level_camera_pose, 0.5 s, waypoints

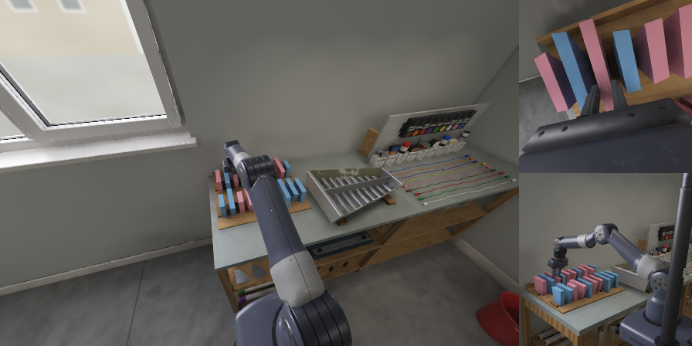R -138 653 736, -7 97 25, 96 0 27, 23. Base. Camera 760, 0 65 76, 100 0 0
R465663434493597525596500527023 B500500500

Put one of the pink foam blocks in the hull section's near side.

R466644434493597525596500527018
